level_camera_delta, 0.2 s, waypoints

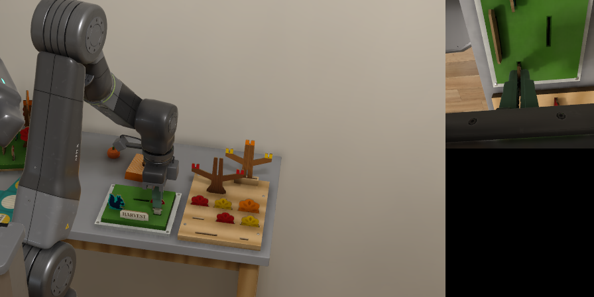R -86 1058 1304, 1 100 0, 13 0 99, 2. Base. Camera 1102, 3 57 82, 100 -6 0

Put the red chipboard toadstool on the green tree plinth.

R500507499500500500498 B500500500
